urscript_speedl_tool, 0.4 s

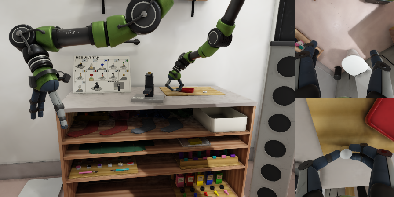R 195 316 1477, 3 100 0, 99 -3 17, 17, tips 0 -17 128, 12 17 130, -12 18 130. L -293 215 595, 0 100 0, 81 0 -58, 126, tips 0 75 145, 12 -74 147, -12 -74 147. Base. Camera 344, 0 24 97, 100 -1 0

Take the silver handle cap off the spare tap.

speedl(in_tool([-0.001, -0.001, 0.030, 0.00, 0.00, 0.00]), a=5) # right
rq_move(248) # right
set_thumb([0.000, -0.025, 0.010]) # right
set_index([0.000, 0.022, 0.015]) # right
set_middle([0.000, 0.029, 0.017]) # right
speedl(in_tool([0.000, 0.000, 0.000, 0.00, 0.00, 0.00]), a=5) # left
rq_move(0) # left
set_thumb([0.000, 0.000, 0.000]) # left
set_index([0.000, 0.000, 0.000]) # left
set_middle([0.000, 0.000, 0.000]) # left
set_base([0.000, 0.000, 0.000])
